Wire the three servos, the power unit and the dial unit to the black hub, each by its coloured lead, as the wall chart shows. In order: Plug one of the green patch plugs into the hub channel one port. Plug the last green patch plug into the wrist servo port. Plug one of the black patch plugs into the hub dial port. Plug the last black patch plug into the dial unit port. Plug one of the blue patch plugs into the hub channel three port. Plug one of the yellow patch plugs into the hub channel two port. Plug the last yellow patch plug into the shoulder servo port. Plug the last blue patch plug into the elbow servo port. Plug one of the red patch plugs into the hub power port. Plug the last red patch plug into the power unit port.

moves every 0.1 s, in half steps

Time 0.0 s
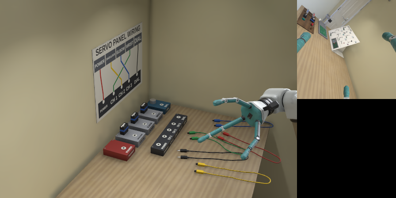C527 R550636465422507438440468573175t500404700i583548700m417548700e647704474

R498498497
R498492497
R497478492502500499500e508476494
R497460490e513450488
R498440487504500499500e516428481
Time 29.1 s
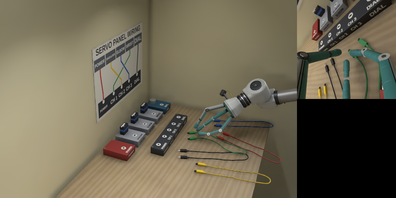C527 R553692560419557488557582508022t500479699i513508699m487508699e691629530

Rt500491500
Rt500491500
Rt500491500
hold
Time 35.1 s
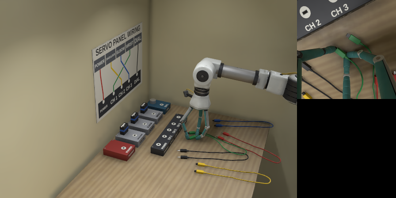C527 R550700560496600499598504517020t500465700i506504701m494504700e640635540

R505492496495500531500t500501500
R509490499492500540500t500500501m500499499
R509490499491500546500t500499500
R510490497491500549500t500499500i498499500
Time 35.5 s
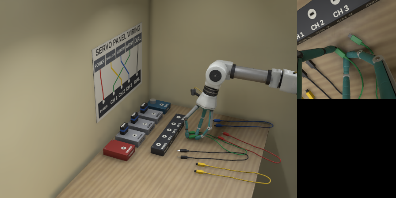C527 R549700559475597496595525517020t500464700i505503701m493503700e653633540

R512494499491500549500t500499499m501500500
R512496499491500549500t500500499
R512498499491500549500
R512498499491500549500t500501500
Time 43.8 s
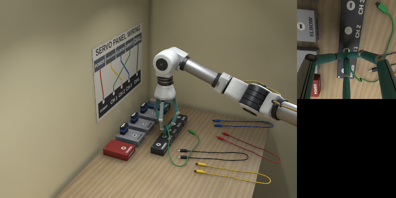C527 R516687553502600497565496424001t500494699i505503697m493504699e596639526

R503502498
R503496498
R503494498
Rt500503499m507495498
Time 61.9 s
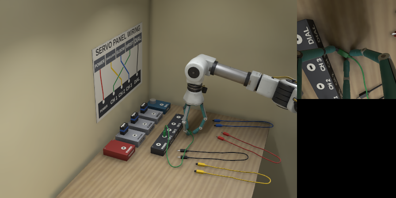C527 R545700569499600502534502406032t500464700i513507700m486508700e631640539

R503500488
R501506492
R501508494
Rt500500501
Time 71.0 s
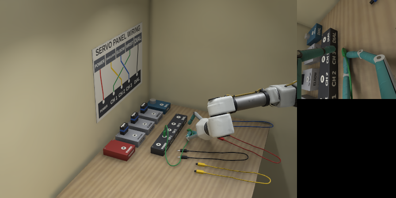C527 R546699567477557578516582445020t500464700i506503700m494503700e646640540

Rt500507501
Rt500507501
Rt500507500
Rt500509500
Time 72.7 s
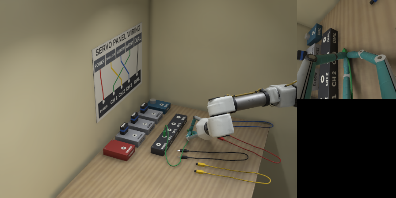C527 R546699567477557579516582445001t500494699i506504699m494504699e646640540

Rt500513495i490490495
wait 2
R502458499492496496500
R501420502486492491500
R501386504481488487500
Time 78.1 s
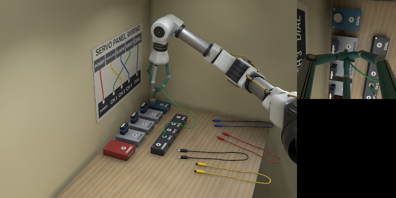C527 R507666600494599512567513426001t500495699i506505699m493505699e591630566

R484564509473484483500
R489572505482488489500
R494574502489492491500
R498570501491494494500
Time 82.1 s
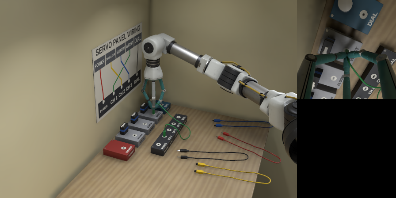C527 R506687600503600498586497449001t500494699i507505698m494504698e583635564

hold
hold
R502508499
R502502499
R502498499
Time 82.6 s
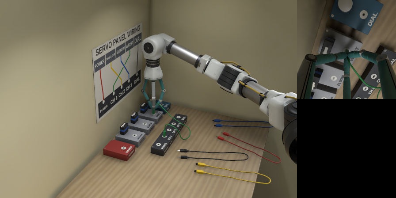C527 R506687600503600498586496449001t500495699i507505698m495504698e582635564

R502494499
hold
R503494498t500502500
R503494498
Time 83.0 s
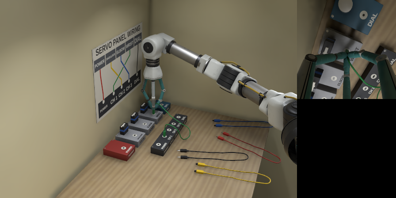C527 R506687600503600498586496449002t500494700i507505699m494503699e582635564

Rt500504499
Rt500507497m509494496
Rt500509496m508495497
Rt500496498i506503499m495503498
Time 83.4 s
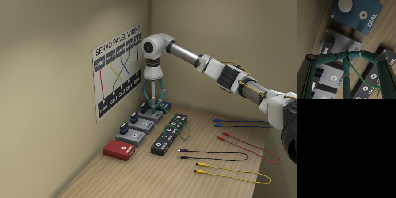C527 R506687601503600498586496449002t500495699i507506699m494503699e583635564

Ri505502499m495502499
Rt500495499i505502499m494501499
Rt500492501i504502500m493503501
Rt500494502i502501501m496503502
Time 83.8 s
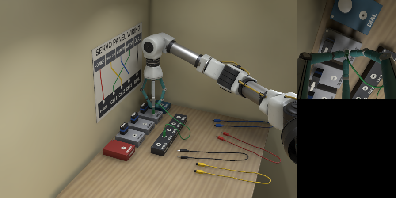C527 R506687601503600498586496449018t500486698i514508698m486506698e583635564

Ri500500501m499502502
Rt500500501
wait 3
R505462496
R506426495
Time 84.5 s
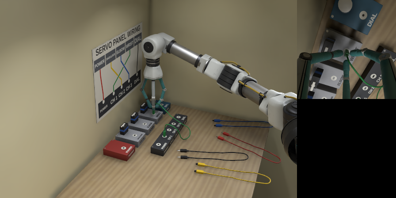C527 R506686601503600498586496449018t500485700i513508699m486507699e583635564

R506396495
R507392492
R505422494
R504454495
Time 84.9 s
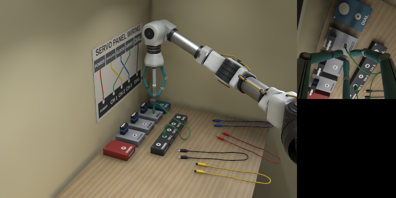C527 R506671600503600498586497449018t500485700i513508699m486507699e580628563

hold
R503494498
hold
hold
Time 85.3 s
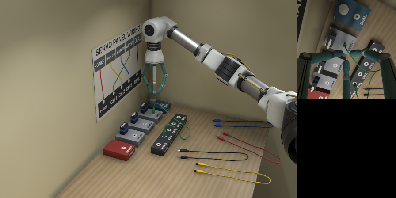C527 R507669600503600498586496449018t500485700i513508699m486507699e580627563

B496502500
B486509500
R504494495 B474519500
B464527500
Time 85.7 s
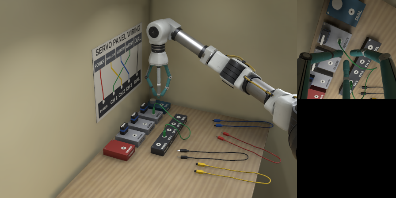C527 R513669595503600497586496449018t500485700i513508699m486507699e584627558

B460529500
B464526501
B475517501
R499506506500500500500 B489507500
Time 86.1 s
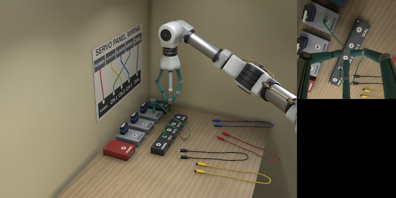C527 R522667580503600499586497449018t500485700i513508699m486507699e595627544

R501508509
hold
hold
hold
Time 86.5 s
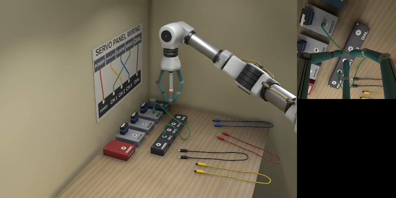C527 R523669583503600498586496449018t500485700i513508699m486507699e596627545

hold
hold
hold
hold
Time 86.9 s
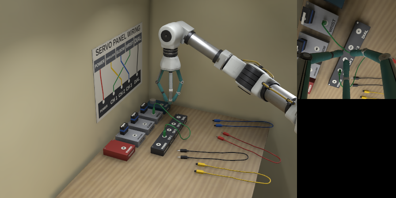C527 R523669582503600498586497449018t500485700i513508699m486507699e596627544

hold
R519500451501486502500
R536504404502472506500e574522527
R551508363502460506500e604528531
R558510349500456507500
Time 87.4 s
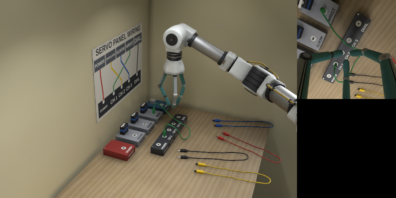C527 R526669571501600500591499459018t500485700i513508699m486507699e606630548

R559512343499454506500
R556516345499454506500
R553534359499458506500
R545556378498464504500
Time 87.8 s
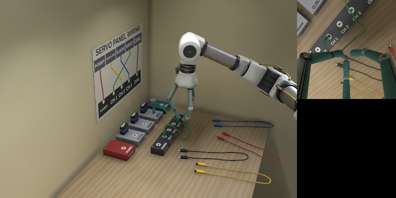C527 R534672547497600502599503483018t500485700i513508699m486507699e620632550

R531578418497476502500
R517592453
R507596480
R504594492
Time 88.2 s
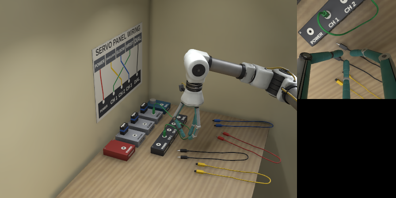C527 R538686537496600501600504493018t500485700i513508699m486507699e627635551

R502566496
R503536498
hold
hold
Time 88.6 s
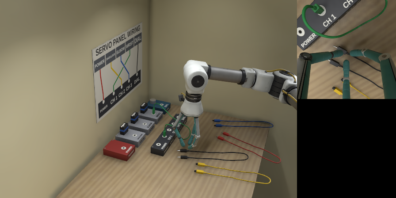C527 R538695537496600500600504493018t500485700i513508699m486507699e629636551

hold
hold
Rt500493500
hold
Rt500493500
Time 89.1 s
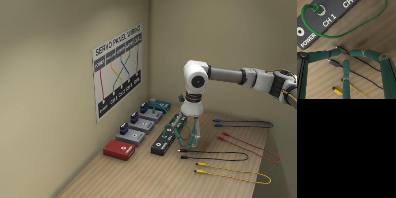C527 R538695537496600500600504493023t500478700i513508699m486507699e629636551

Rt500492500
Rt500492500
Rt500491500
Rt500491500
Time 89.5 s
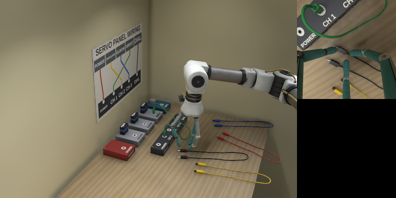C527 R538695537496600500600504493030t500467700i513508699m486507699e629636551

hold
hold
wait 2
R499508496
R498520497500498500500
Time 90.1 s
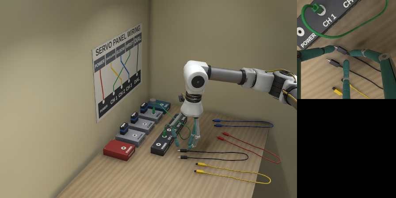C527 R538696537496600500600504493033t500462700i513508699m486507699e629636551

R498526497
R499524498
R500518497
R500514497
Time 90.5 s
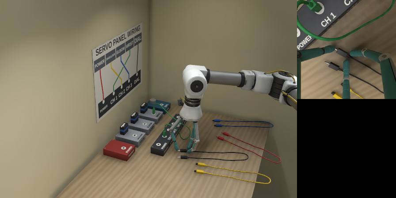C527 R538700537496600500600504494033t500462700i513508699m486507699e628637551

R500508497
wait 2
Rt500499500i500499501m500501501
R502498499
Rm501501501
hold
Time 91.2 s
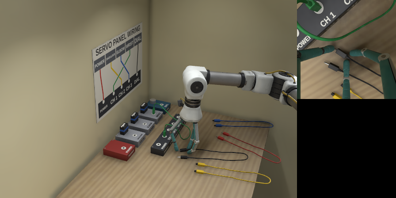C527 R538701537496600500600504494033t500461700i513508700m487507700e629637551

Rt500501499i501499500m501502500
Rt500501500
hold
hold
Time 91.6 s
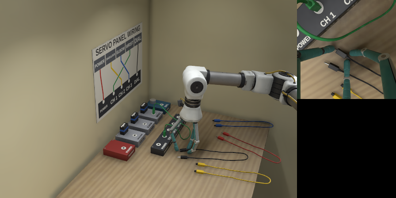C527 R538701537496600500600504494032t500462699i513507700m488508700e629637551

hold
Ri489494500m510492500
Ri490496501m508492501
Ri491496502m508492501
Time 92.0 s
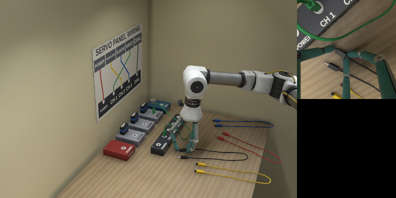C527 R538700537496600500600504494023t500462700i507504701m493503701e629637551

Ri489496499m509492499
Ri488496497m510494497
R499502496i491497495m506498495
Ri496500496m501502497
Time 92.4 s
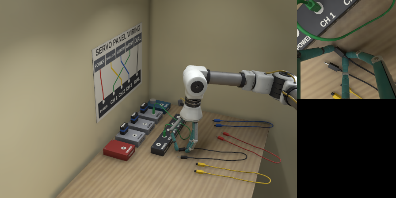C527 R538700537496600500600504494019t500462700i503502700m495500700e629637551

Ri499500496m500503498
Rt500502500i501500499
Rt500503500i501500500m501502500
Rt500501500i501500501m501502501
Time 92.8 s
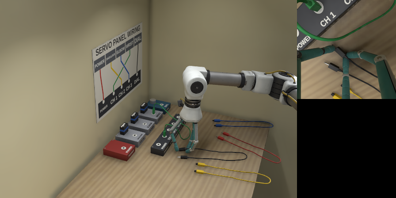C527 R538701537496600500600504494020t500463700i505504699m494502699e629637551

Rm501504501
Rt500499500m502505501
Ri500499500
Rm501504500
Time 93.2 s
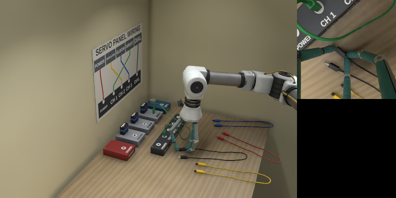C527 R538701537496600500600504494021t500462700i506503700m496505700e629637551

Rm500502500
Ri499499500m499500500
Ri498499500m498497500
R502498499501500502500m497495500
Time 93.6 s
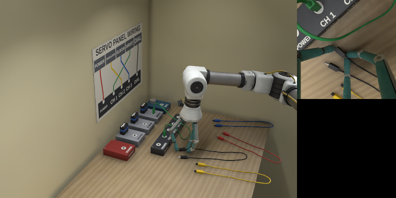C527 R538701537496600500600504494022t500462700i506503700m494504700e629637551

R503496498501500512500i497500499m497493499
R505492496503500525500m499495499
R509490496503502538500i499500499m501498499
R512490496505504544500i501500500m504503500
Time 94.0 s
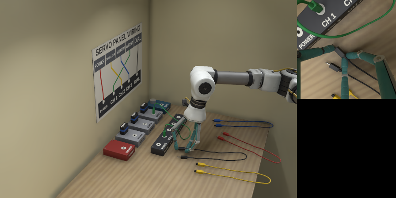C527 R538700537483598502598517494021t500462700i504503699m492500699e636634551

R512492496504506546500m506506500
R512496496504508546500t500501500i501500501m507507501
R512496496505508548500m501502501e606448475
R514498495505508548500m498498500
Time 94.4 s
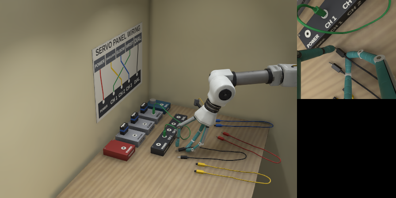C527 R537699537458591506590542491021t500463700i506503700m497506700e653625548

R512500493505508548500
R512502493504508546500
R511502495505508548500
R511502495507510547500
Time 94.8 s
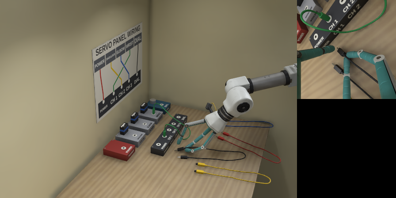C527 R538699537437577512576564489021t500463700i506503700m494504700e667618543

R511504492507510547500
R510504490506508545500
R507502490504506536500
R504500492501502522500
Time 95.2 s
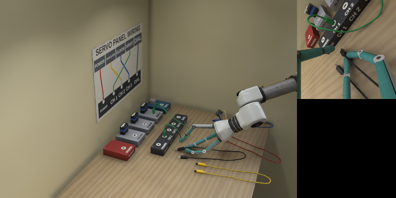C527 R538699537421559517558581488021t500463700i506503700m494504700e675618539

hold
R500498497500500503500
hold
hold
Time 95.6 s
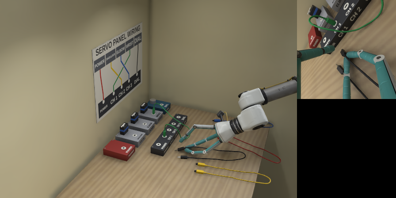C527 R538699537420557517556582488021t500463700i506503700m494504700e676619539

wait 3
R500498497
hold
hold
R500498497
Rt500508501i502501500m498500500
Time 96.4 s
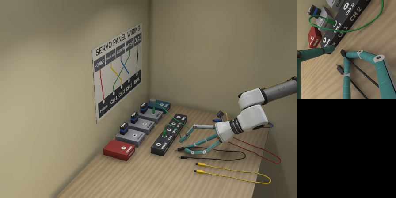C527 R538699537420557517556582488021t500463700i506503700m494504700e676619539

Rt500507501
Rt500507501
Rt500508500
Rt500509500
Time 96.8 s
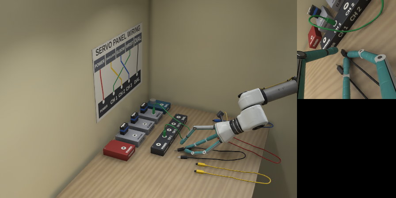C527 R538699537420557517556582488017t500473701i508504700m493504700e676619539

Rt500509499
Rt500509499
Rt500508499
hold
